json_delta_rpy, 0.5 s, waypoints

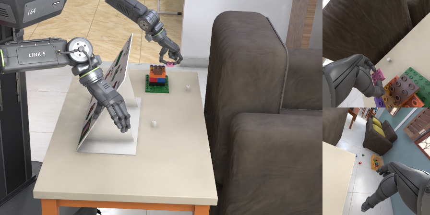R 520 -227 242, 0 0 -100, 100 0 0, 81, tips 13 -10 103, 18 89 104, 3 90 105, -11 90 102, -24 88 86. L 305 545 89, 0 -1 -100, -91 -42 0, 16, tips 14 -19 91, 14 -58 92, 5 -38 53, -8 -35 48, -18 -34 44. Base. Camera 1198 -1279 923, -40 80 -45, 88 47 5

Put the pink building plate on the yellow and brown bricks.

{"right": {"position": {"x": 0.1, "y": -0.3, "z": -0.3}, "rotation": {"roll": 0.0, "pitch": -0.1, "yaw": 0.0}}, "left": {"position": {"x": -49.8, "y": -14.9, "z": 4.4}, "rotation": {"roll": 0.6, "pitch": 0.2, "yaw": 4.3}, "grip": 0.02, "thumb": {"thumb_x": 0.3, "thumb_y": -4.9, "thumb_z": -1.5}, "index": {"index_x": 0.7, "index_y": 5.1, "index_z": -1.7}, "middle": {"middle_x": 0.0, "middle_y": 0.0, "middle_z": -0.1}, "ring": {"ring_x": -0.1, "ring_y": -0.1, "ring_z": -0.2}, "little": {"little_x": 0.3, "little_y": 0.0, "little_z": 0.0}}, "base": {"forward": 0.1, "left": 0.0, "turn_left": 0.0}}
